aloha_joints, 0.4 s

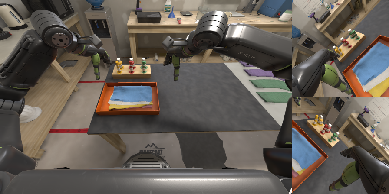R joints 101 45 -81 115 -107 80 -122, 481 -116 208, 2 2 -100, 97 26 2, 96, tips 15 -12 123, 21 104 125, 4 106 125, -12 107 122, -28 104 102. L joints 74 49 -47 114 65 -95 40, 491 202 207, 1 -1 -100, -98 22 -1, 96, tips 15 12 123, 21 -106 124, 4 -106 125, -13 -107 122, -28 -104 102. Torso joints 353. Base. Head 0 52. Camera 98 1 495, 61 0 -79, 0 -100 0
[1.292, 0.856, -0.816, 1.995, 1.138, -1.654, 0.701, 1.00, 0.015, 0.012, 0.123, 0.021, -0.106, 0.124, 0.004, -0.106, 0.125, -0.013, -0.107, 0.122, -0.028, -0.104, 0.102, 1.761, 0.780, -1.419, 2.011, -1.876, 1.391, -2.138, 1.00, 0.015, -0.012, 0.123, 0.021, 0.104, 0.125, 0.004, 0.106, 0.125, -0.012, 0.107, 0.122, -0.028, 0.104, 0.102, 0.353, 0.000, 0.000, 0.000, 0.000, 0.909]

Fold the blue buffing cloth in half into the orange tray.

[1.318, 0.888, -0.781, 2.027, 1.195, -1.696, 0.705, 1.00, 0.015, 0.012, 0.123, 0.021, -0.105, 0.124, 0.004, -0.106, 0.126, -0.013, -0.107, 0.122, -0.027, -0.104, 0.102, 1.787, 0.907, -1.380, 2.067, -1.807, 1.415, -2.201, 1.00, 0.015, -0.012, 0.123, 0.021, 0.106, 0.125, 0.004, 0.106, 0.125, -0.012, 0.107, 0.122, -0.028, 0.105, 0.102, 0.353, 0.000, 0.000, 0.000, 0.002, 0.909]
